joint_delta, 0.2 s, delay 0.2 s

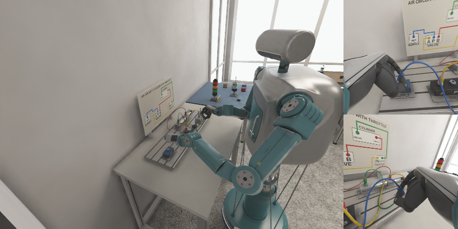R joints 7 14 -42 128 -54 -104 103, 418 -206 979, 64 -6 -77, 26 -92 28, 2, tips 17 34 106, 18 58 108, 7 45 62. L joints 43 36 -49 98 36 -41 60, 571 99 979, 16 -58 -80, -98 -1 -19, 2, tips 17 -34 107, 18 -58 108, 6 -45 62. Torso joints 373. Base. Camera 358 818 1589, 24 -84 -49, -97 -22 -9

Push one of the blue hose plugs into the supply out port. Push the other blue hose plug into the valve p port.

R553371475327416522698498t502506497i501494497m500500500 L491454539387555586529498t500493496i501506497m500500501 B500500500
